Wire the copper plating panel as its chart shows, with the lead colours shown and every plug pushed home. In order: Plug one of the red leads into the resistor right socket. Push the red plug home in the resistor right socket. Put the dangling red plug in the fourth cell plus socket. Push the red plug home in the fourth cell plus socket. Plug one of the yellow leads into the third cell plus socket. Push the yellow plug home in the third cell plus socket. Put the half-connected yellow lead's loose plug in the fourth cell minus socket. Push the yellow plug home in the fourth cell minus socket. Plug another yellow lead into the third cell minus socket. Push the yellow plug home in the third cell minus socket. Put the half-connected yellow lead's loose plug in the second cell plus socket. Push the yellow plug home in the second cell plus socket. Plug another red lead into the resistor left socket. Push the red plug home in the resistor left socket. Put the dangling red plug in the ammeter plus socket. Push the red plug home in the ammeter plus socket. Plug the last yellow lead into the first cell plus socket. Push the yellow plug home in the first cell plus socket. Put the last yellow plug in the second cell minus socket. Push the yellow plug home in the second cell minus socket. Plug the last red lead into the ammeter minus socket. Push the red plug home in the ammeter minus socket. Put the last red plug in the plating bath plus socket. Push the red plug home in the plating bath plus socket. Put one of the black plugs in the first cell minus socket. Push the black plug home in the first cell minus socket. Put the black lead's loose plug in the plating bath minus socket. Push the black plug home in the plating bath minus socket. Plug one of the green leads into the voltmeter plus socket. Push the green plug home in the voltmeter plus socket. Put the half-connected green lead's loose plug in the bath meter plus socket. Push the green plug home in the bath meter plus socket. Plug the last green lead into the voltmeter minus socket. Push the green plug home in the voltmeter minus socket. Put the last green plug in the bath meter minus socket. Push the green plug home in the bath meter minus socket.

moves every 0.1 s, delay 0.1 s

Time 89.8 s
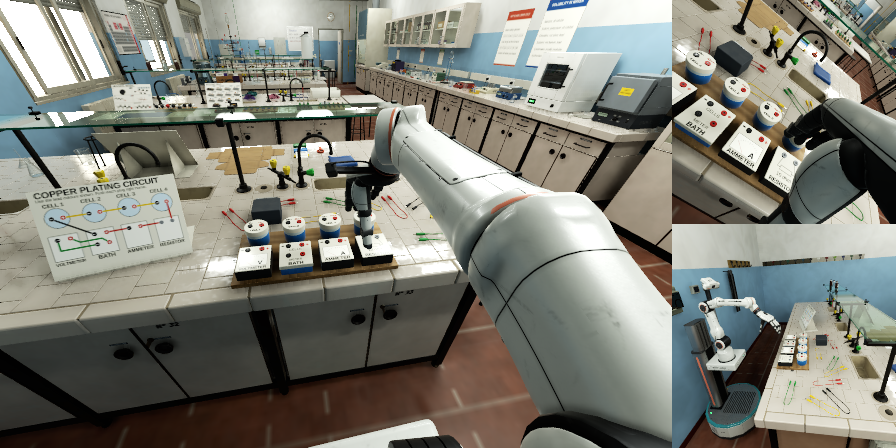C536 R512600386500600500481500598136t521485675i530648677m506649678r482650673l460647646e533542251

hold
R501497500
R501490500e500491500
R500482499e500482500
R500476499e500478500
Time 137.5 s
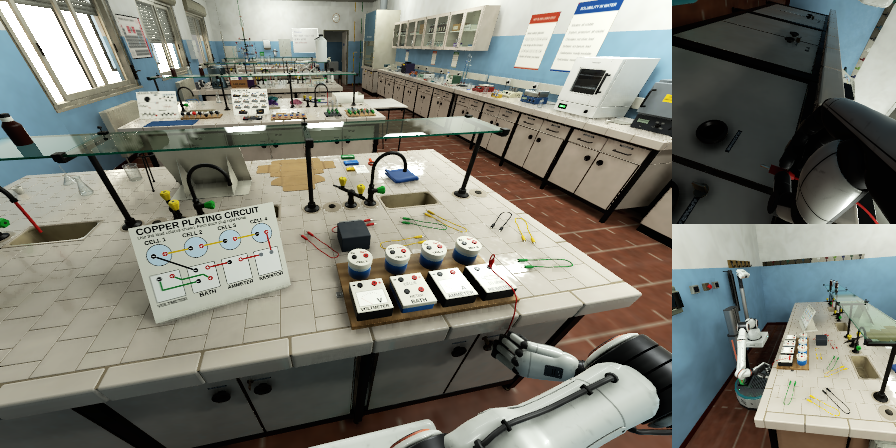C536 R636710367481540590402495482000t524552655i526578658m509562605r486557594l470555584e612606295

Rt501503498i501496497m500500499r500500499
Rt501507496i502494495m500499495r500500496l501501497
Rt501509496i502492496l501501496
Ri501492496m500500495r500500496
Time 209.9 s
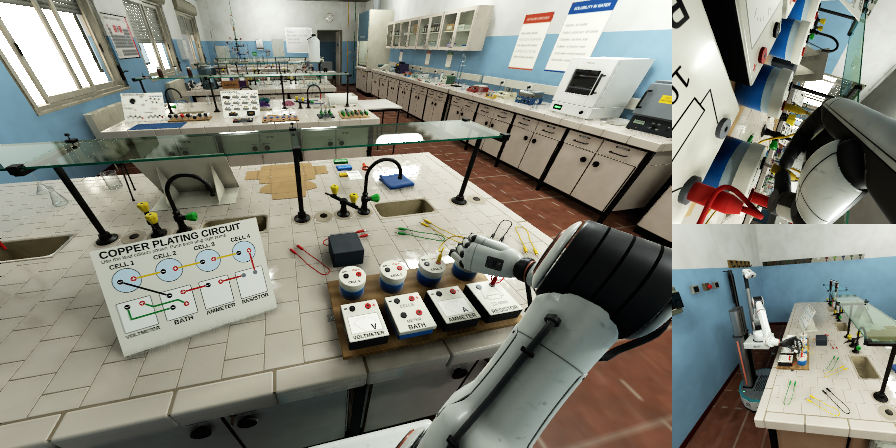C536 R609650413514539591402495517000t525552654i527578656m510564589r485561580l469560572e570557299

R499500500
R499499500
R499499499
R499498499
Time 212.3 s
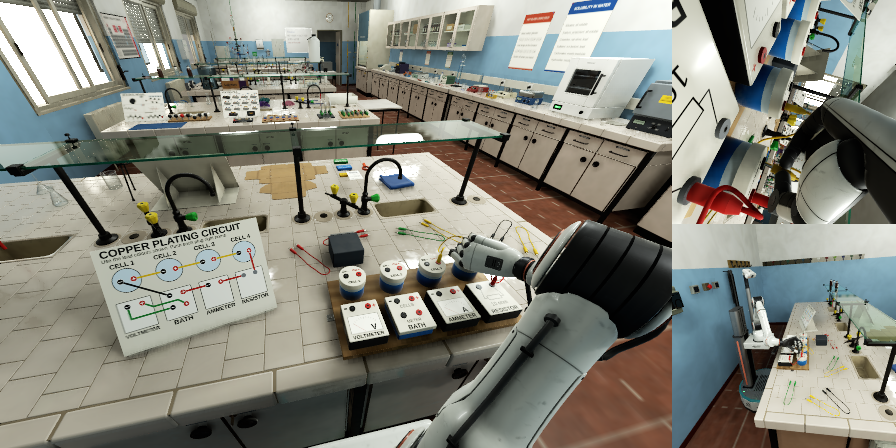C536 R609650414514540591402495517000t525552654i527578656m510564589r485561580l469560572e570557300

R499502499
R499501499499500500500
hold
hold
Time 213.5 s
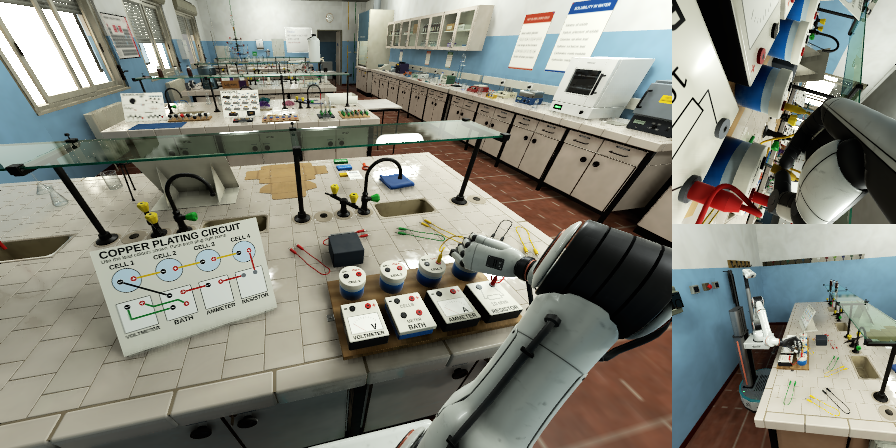C536 R609649413514541590402495517000t526552654i526578656m510564589r485561580l469560572e570556299

R498498498
R498499498
R499501499
R499502499
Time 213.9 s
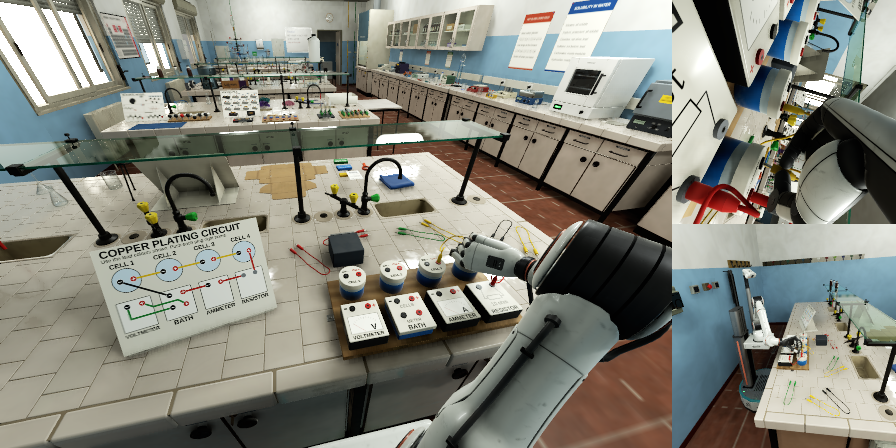C536 R609649413514540590402496517000t525552654i526578656m510564589r485561580l469560572e570556299

R499502499t502508497i501491496
hold
R498501499
R497499499
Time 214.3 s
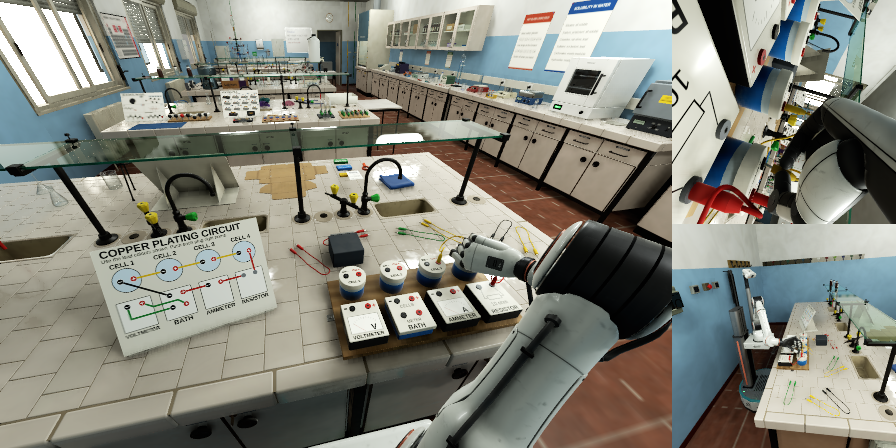C536 R609650413514540590402496517000t525552655i526578657m510564589r485561580l469560572e570556299

R497500500
R498499500
R497498501
R498499501
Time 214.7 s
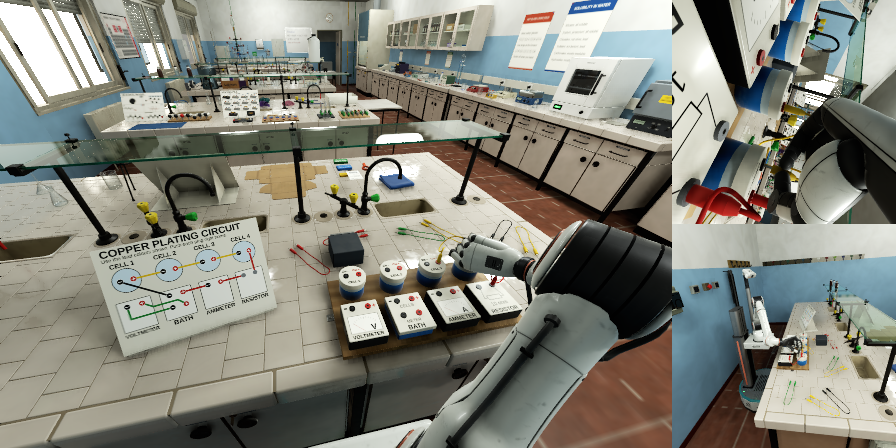C536 R608650413514541590402496517000t525552655i526577657m510564589r485561580l469560572e570556299

R498501501
R499502500
hold
R498501498
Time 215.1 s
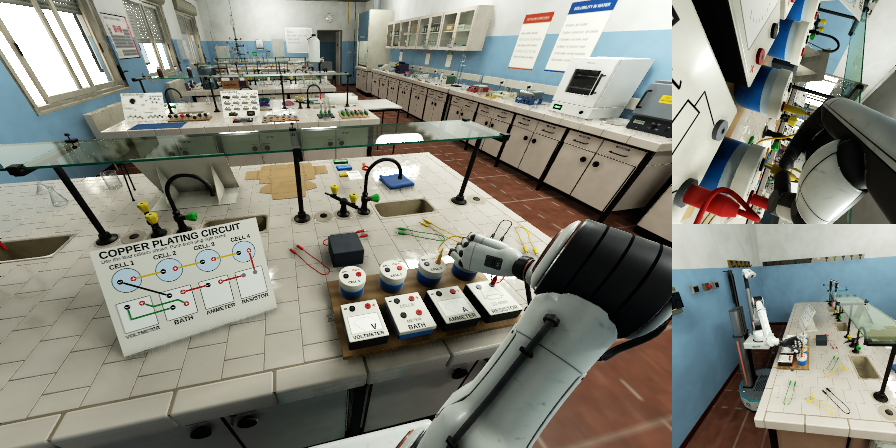C536 R608650413514540590402496517000t525552655i526577657m510564589r485561580l469560572e570556299

R498500499
R499500501
hold
R499498501
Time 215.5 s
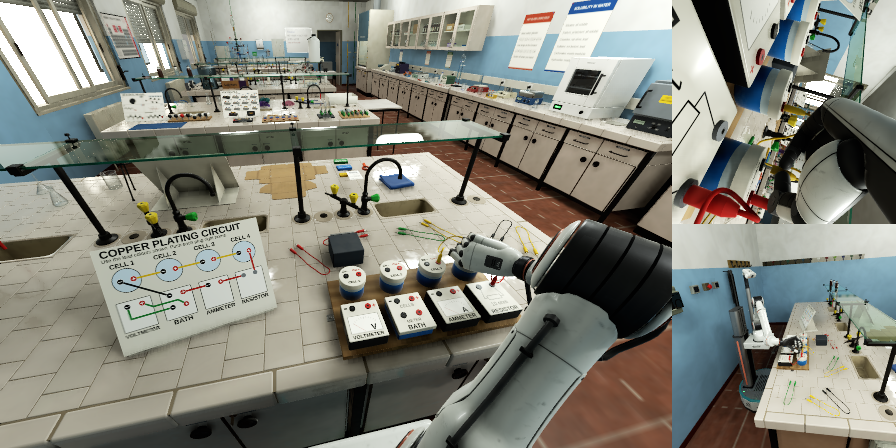C536 R608650414514541590402496517000t525552655i526577657m510564589r485561580l469560572e570556299

R500498501
R500500501
R499501500
hold
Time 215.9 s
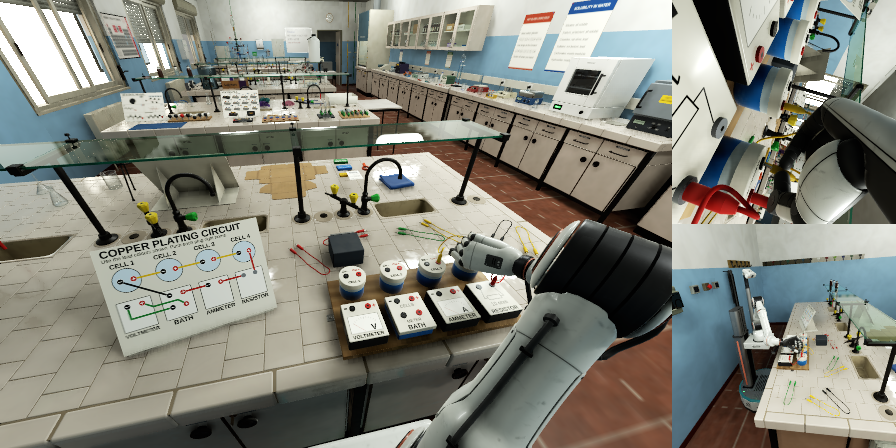C536 R608650414514541590402496517000t525552655i526577657m510564589r485561580l469560572e570557300

R499501499
hold
R501500500
R501499500
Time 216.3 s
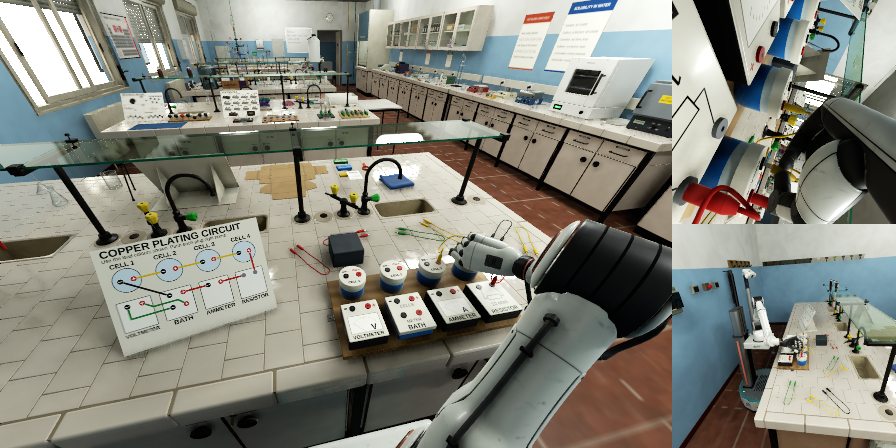C536 R609650414514541590402496517000t525552655i526577657m510564589r485561580l469560572e570557300

R501498499
R501498499
R501499500
R501501500
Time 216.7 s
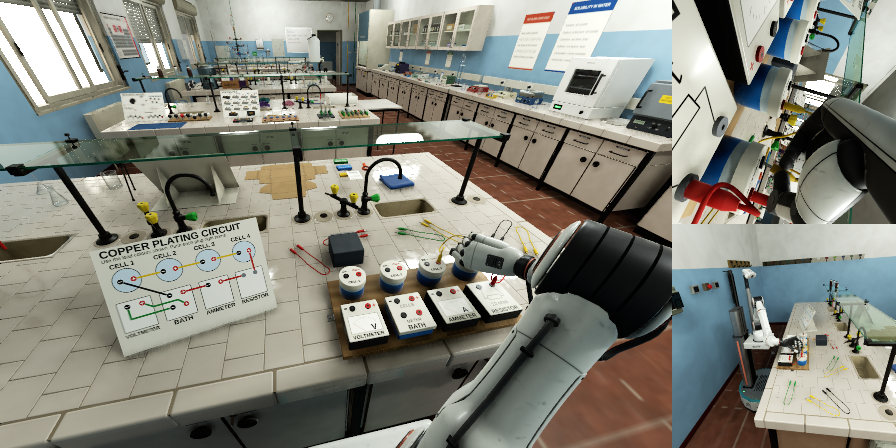C536 R609649414514541590402495517000t526552655i526577657m510564589r485561580l469560572e570557300

hold
R499502499
hold
R499501499
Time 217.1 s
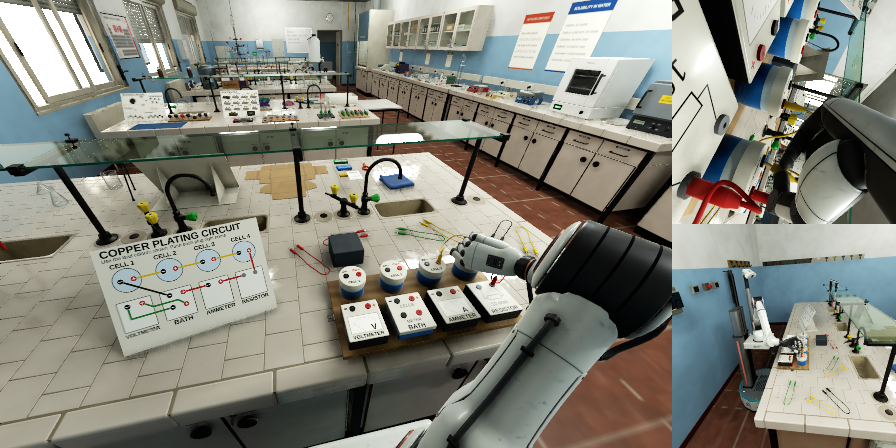C536 R609649414514540590402495517000t526552655i526577657m510564589r485561580l469560572e571557300

R500500499
R500500498
R499499498
R500498497
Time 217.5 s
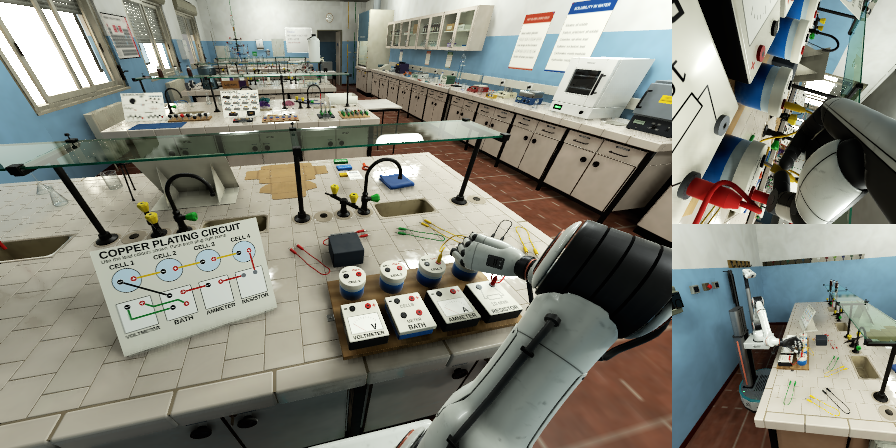C536 R609649413514541590402495517000t526552655i526577657m510564589r485561580l469560572e570557299

R500499498
R500498498
R499498498
R499499498
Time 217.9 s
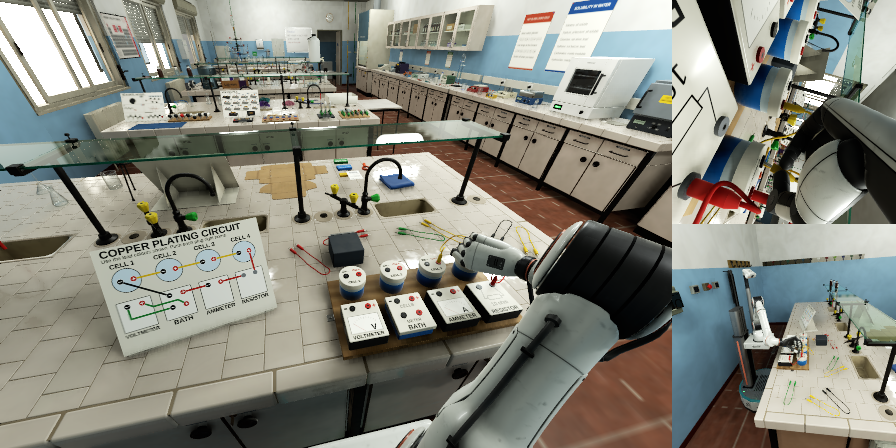C536 R609649413514540590402495517000t526552655i526577657m510564589r485561580l469560572e570556299

R500501499
R500502499
hold
R499502498
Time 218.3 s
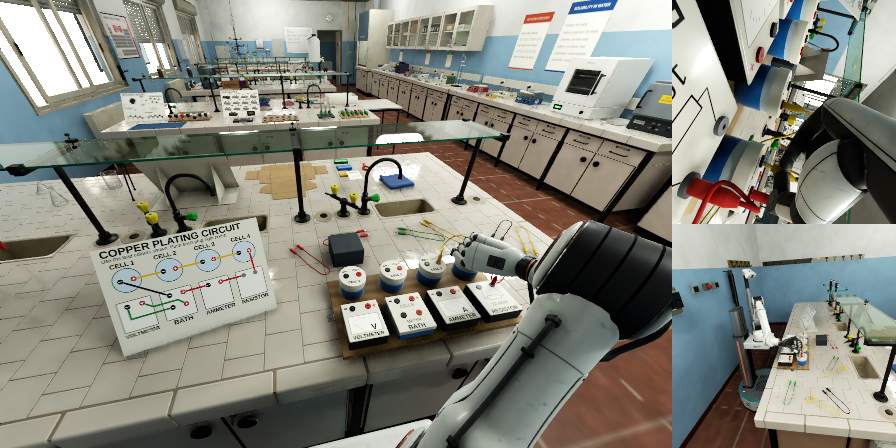C536 R610649413514540590402495517000t526552655i526577657m510564589r485561580l469560572e570556299

R498501498
R498500498
R499500498
R498499498
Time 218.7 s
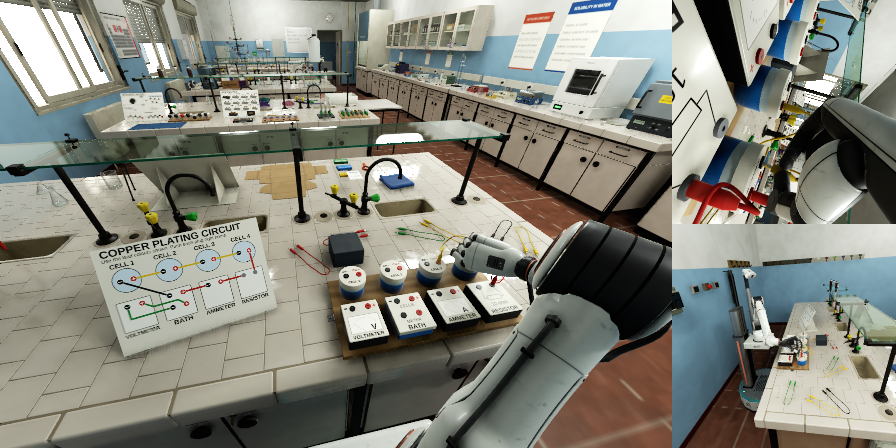C536 R609649413514540590402495517000t526552655i526577657m510564589r485561580l469560572e570556299

hold
R498500499
hold
R498501499
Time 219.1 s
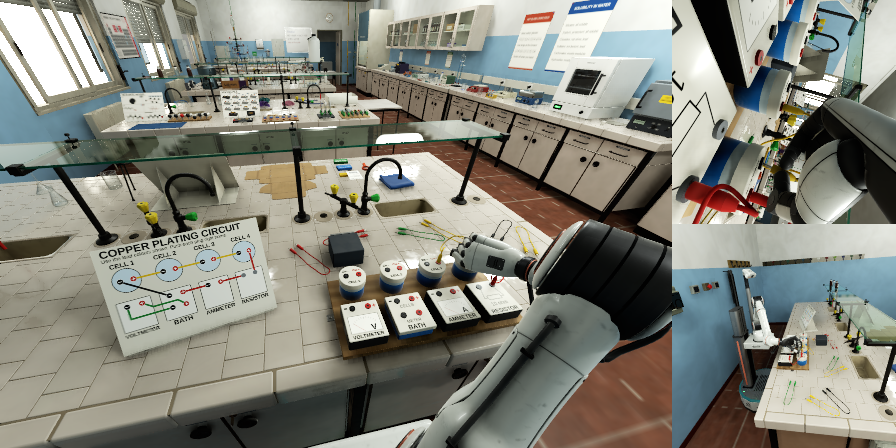C536 R609649412514540590402496517000t526552655i526577657m510564589r485561580l469560572e570556299

R499501499
hold
R499501499
hold
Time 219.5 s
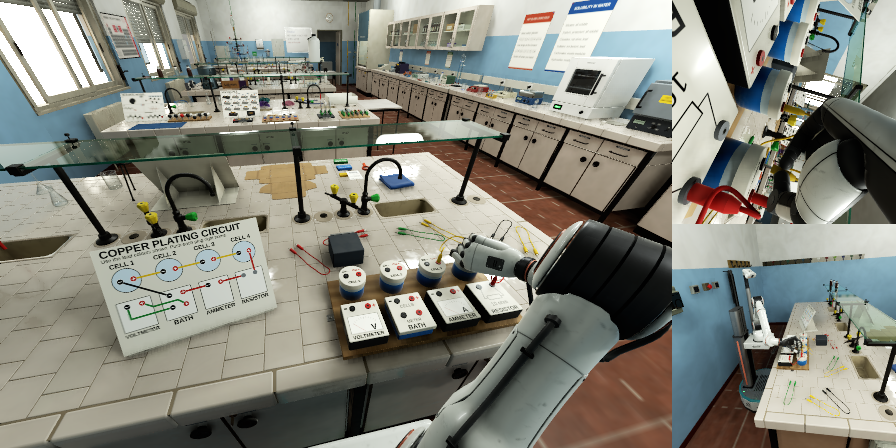C536 R609650412514540590402496517000t526552655i526577657m510564589r485561580l469560572e570556299

R499501499
R499501499
R499502499
hold
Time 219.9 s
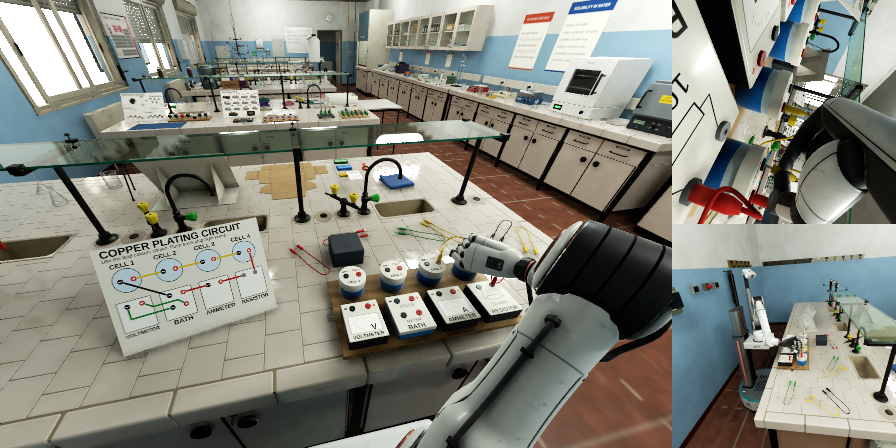C536 R609650412514540590402496517000t526552655i526577657m510564589r485561580l469560572e570556299

R499502499
hold
hold
R499501500499500500500
hold
